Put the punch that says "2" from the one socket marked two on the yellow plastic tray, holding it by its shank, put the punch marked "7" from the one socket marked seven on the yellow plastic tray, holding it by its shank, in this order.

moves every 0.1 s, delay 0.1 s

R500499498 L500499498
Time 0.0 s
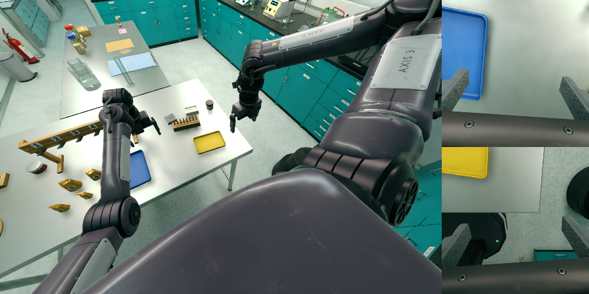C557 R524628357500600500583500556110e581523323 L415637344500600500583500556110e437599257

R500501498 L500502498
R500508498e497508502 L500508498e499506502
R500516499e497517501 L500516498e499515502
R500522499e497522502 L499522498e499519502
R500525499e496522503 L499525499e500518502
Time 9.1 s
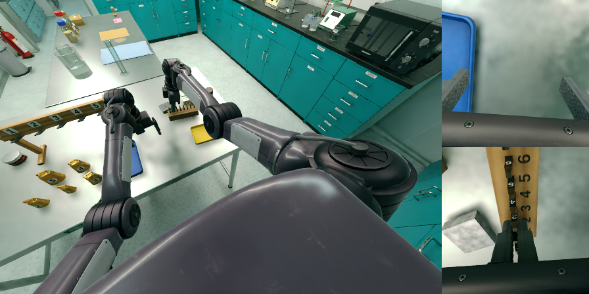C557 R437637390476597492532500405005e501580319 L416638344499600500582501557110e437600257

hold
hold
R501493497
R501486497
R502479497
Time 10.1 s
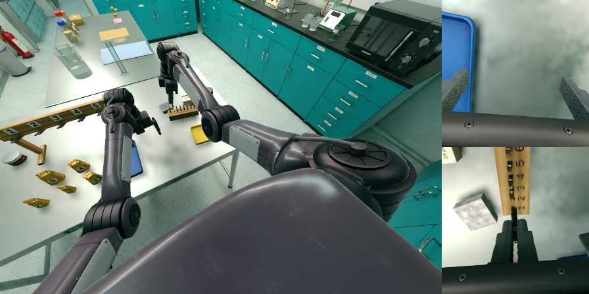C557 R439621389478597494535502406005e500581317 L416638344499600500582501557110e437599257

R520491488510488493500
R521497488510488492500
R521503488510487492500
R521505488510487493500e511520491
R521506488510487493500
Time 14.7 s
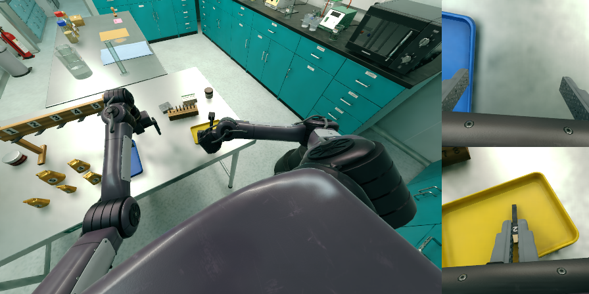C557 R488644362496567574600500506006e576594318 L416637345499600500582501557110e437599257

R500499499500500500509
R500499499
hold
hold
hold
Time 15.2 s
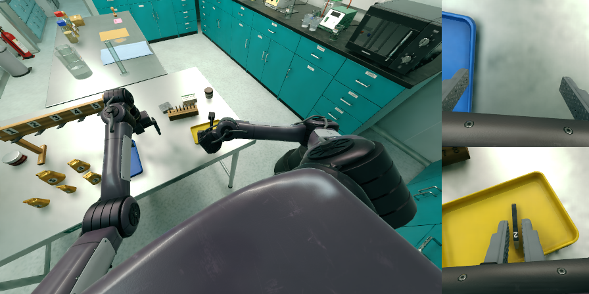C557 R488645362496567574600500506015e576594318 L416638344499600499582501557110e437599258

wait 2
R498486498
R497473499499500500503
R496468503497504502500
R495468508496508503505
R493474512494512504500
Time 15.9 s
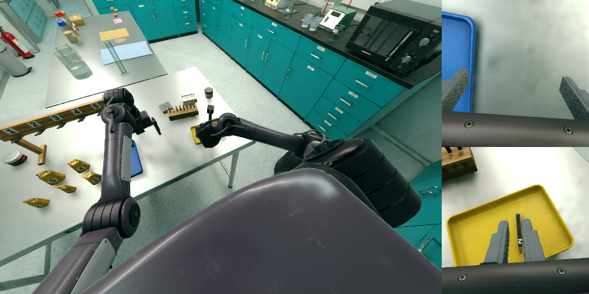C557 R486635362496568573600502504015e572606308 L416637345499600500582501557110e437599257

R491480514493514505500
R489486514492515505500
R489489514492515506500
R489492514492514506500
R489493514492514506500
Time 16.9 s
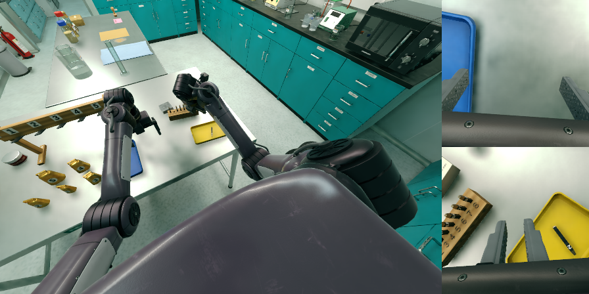C557 R476625378512589544586514450020e530615303 L416638345499600499582501557110e437599258

R488498513492514506500
R488497513492514506500
R488497513492514506500
R488498513492514506500
R488498513492514506500
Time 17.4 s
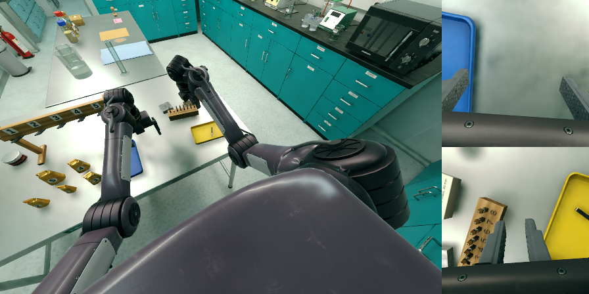C557 R469624386511596526567512427023e519605310 L416638344499600499582501557110e437599257

R487497512492514506500
R487497512492514506500
R488497512493513506500
R489497511493512505500
R491498509494510504500
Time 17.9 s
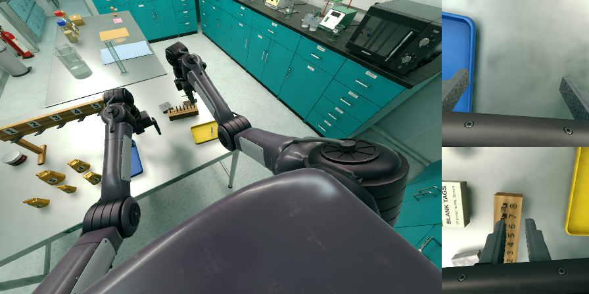C557 R462623394505600507544504410023e510591318 L416638344499600499582501557110e437599257

R493498506496507504500
R496498502498504503500
R499498499500502501500
hold
hold
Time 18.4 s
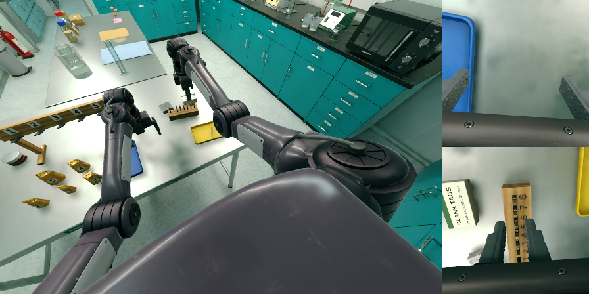C557 R459623398500600499533499405023e508582322 L416638344499600500582501557110e437599257

hold
hold
R501499497
hold
hold
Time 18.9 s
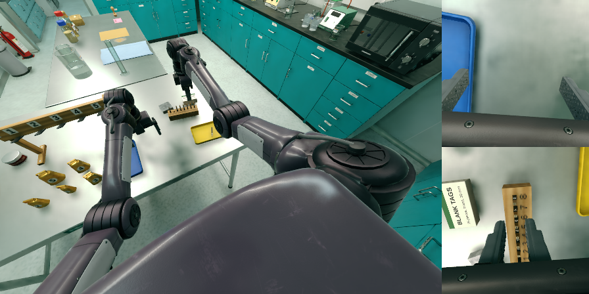C557 R459623398500600500533500405023e508583322 L416638344499600500582501557110e437600257

R501500497
R501508497
R501517498500501500500
R502521498
R501520498
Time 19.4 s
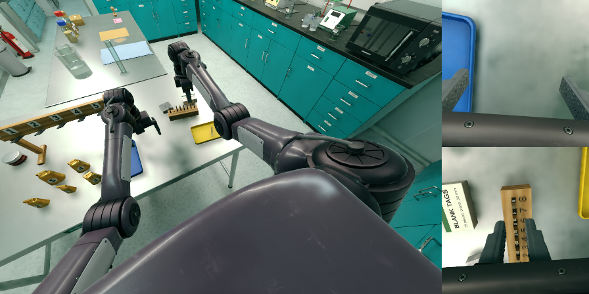C557 R459627397500600500532500405023e508584321 L416638344499600499582501557110e437599257

R501517498
R501514498
R501511497
R500508497
R500504498
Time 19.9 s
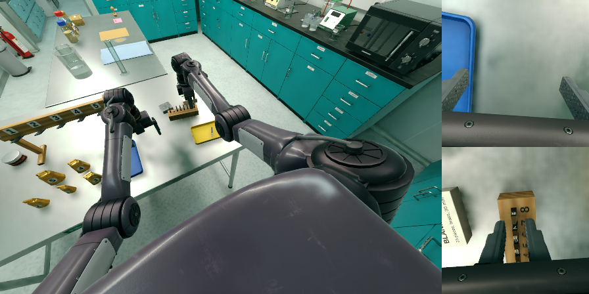C557 R460637397500600500532500405023e509586321 L416638344499600500582501557110e437599257

hold
R501498497
R501498497500501500477
hold
hold
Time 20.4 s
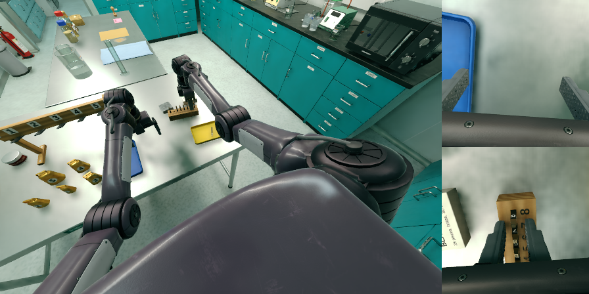C557 R460638397500600500531500405023e509586321 L416638344499600500582501557110e437599257

hold
hold
hold
hold
hold
R501493497
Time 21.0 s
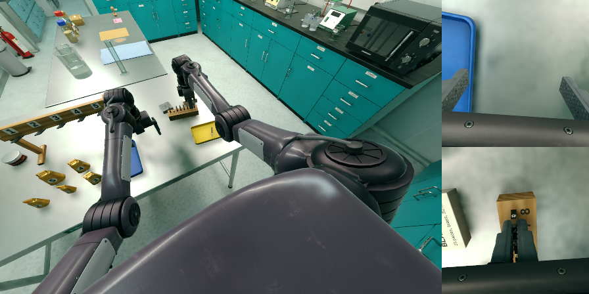C557 R460638398500600500531500405005e509585321 L416638344499600499582501557110e437599257

R501486497
R500480497
R500476497
R501471496501498499500
R503468494503495498500
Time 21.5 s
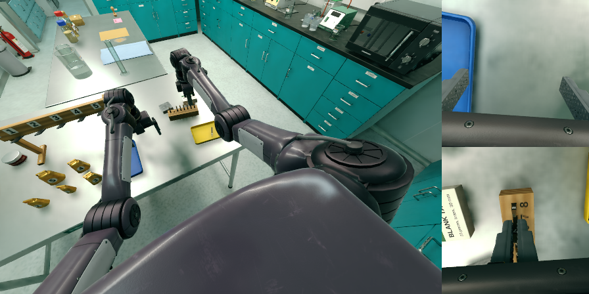C557 R460631397500600500531500405005e509585321 L416638344499600500582501557110e437600257

R506474490505492497500
R508483487506489495500
R509491485508487494500
R509496485508486494500
R509500485508485494500
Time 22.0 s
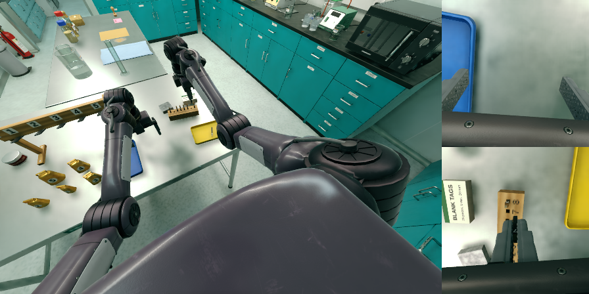C557 R463619393506599511547507412005e511593317 L416638344499600499582501557110e437599257

R509501486509486494500
R509504485509486493500e511518489
R509504485508486493500
R508504485508486494500
R508505486508486494500
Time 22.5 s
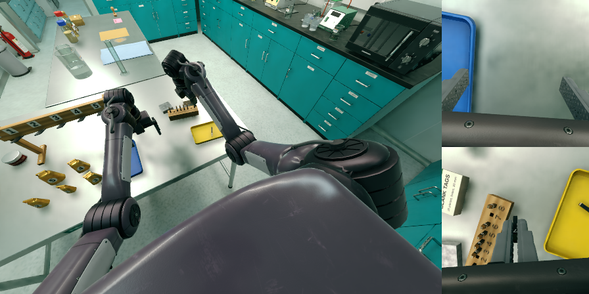C557 R468620385512595530570513430005e518605310 L416637344499600500582501557110e437599257

R509505486508486494500
R508504485508485494500
R508504485509485494500
R508505485509486494500
R508505486508486494500
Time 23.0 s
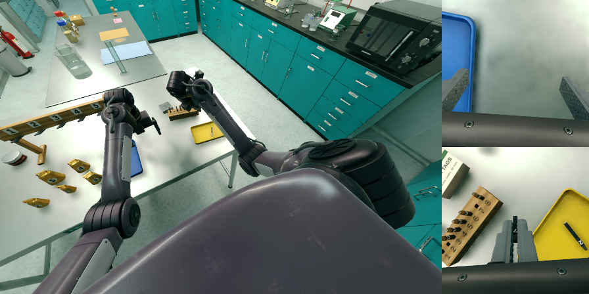C557 R472623378511587548588514455005e530614305 L416637344499600500582501557110e437599257

R507505486508486494500
R507506485508486494500
R507507485508486494500
R506508485509486494500
R506509485509486495500
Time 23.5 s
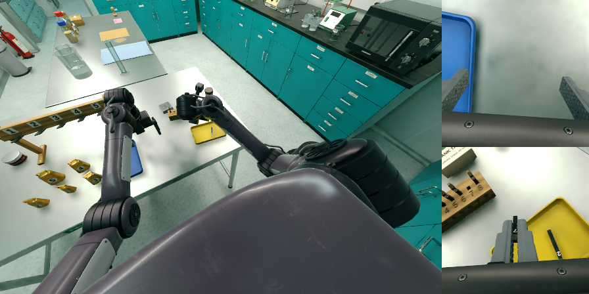C557 R476627371505577564598508482005e548616303 L416637345499600500582501557110e437599257

R506511486507487495500
R505514487506489495500
R503516491504492497500
R501516496502496499500
R500510498
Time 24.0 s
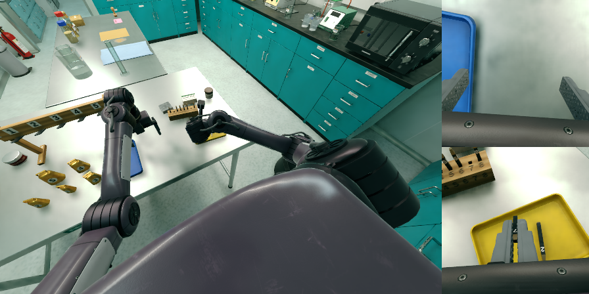C557 R479634364496567574600500505005e566605312 L416638345499600499582501557110e437599258

R500502498500499500500
hold
hold
hold
R500499499
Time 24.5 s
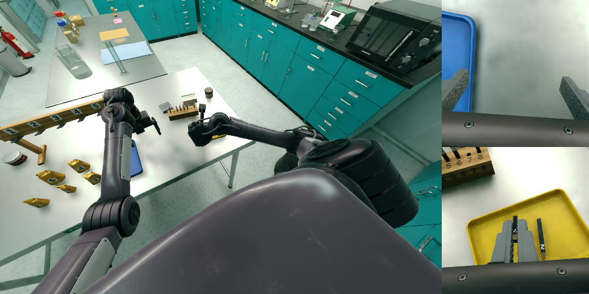C557 R479637364495567574600500507005e568602314 L416638345499600499582501557110e437599258

R500499500
hold
hold
R499499499
hold
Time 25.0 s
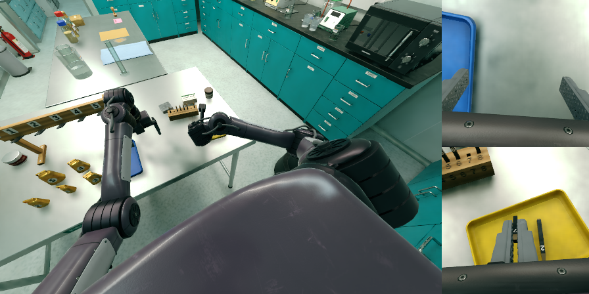C557 R479637364495567574600500507005e568602314 L416637345499600500582501557110e437599257

hold
R500504498500501500509
R500509498
R500510498
R500509496
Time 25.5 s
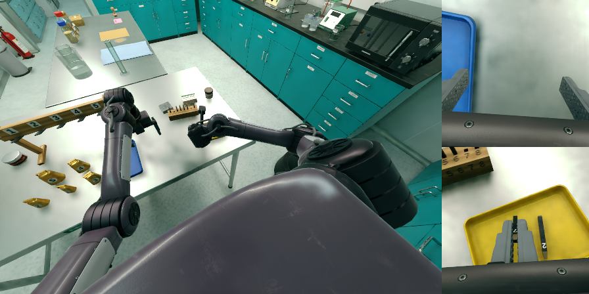C557 R479640364496567574600500506005e568601315 L416638345499600499582501557110e437599258

R500508495
R500508494
R500507495500500499509
R500506496
hold
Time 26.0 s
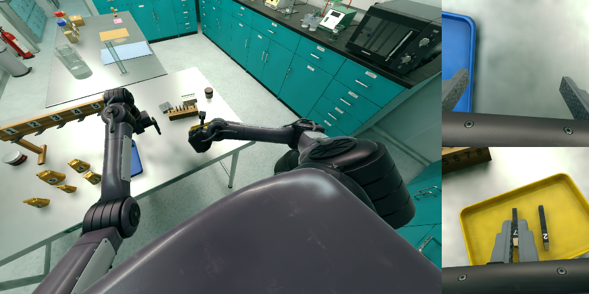C557 R479644362496566575600500506006e568598318 L416637345499600500582501557110e437599257

hold
hold
R500499498500500500510
R500499498500500500509
hold
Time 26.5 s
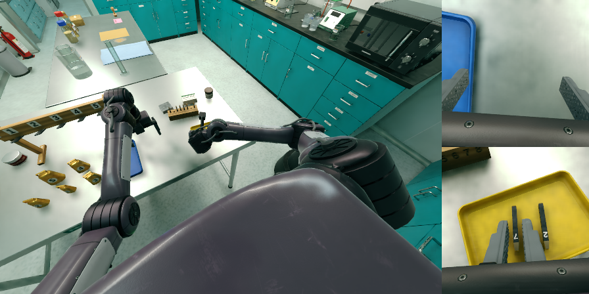C557 R479645362496567574600500506016e568598318 L416638345499600499582501557110e437599258

hold
R499493499
R499482499
R500470496500500500507
R500461493e488531473
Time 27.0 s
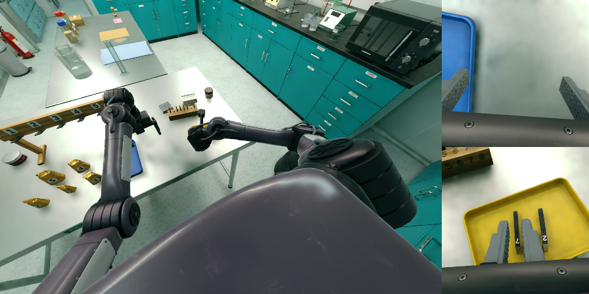C557 R479639362496567574600500506015e568600316 L416637344499600500582501557110e437599257

R500460490500500500519
R501464488
R501471487500501500510
R501478489
R500485493
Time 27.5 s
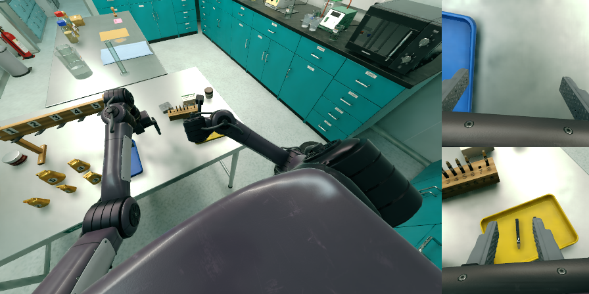C557 R480621357496567574600500506040e561615301 L416637345499600500582501557110e437599258

R500493496
hold
hold
hold
hold
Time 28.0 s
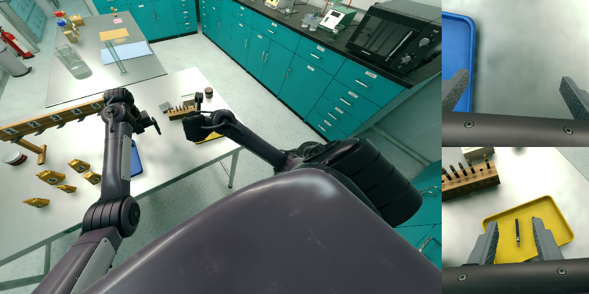C557 R480619355496567574600500505040e559617299 L416638345499600499582501557110e437599258

hold
R499499498
hold
hold
hold
hold
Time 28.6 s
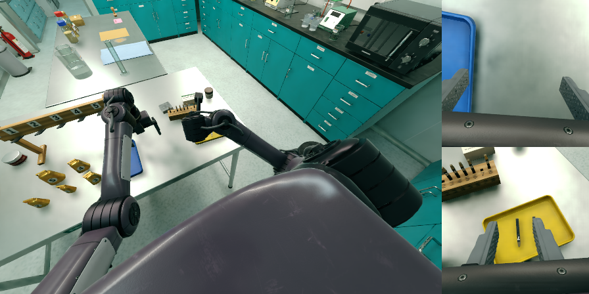C557 R479619355496567574600500505040e559616299 L416638345499600499582501557110e437599258

hold
hold
hold
hold
hold
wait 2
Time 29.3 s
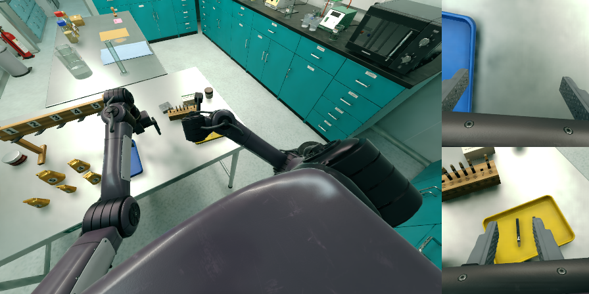C557 R479619355496567574600500505040e559616299 L416638345499600499582501557110e437599258

hold
hold
hold
hold
hold
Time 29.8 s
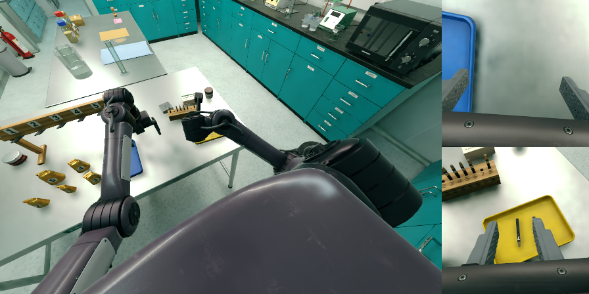C557 R479619355496567574600500505040e559616299 L416638345499600499582501557110e437599258

done
